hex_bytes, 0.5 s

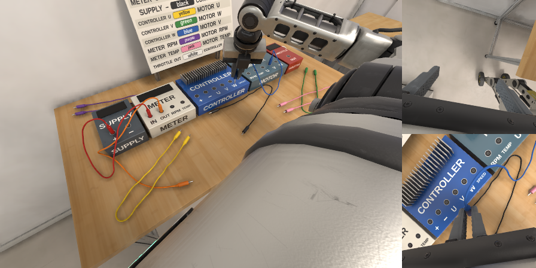R 119 330 488, 1 94 33, 100 1 -6, 11. L -487 262 -177, -11 98 17, 83 0 56, 110. Base. Head -43 54. Camera 478, 0 81 58, 100 0 0

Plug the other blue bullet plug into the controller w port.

9F98B37CA935BD658FFFF800800800800800800000800800800800800
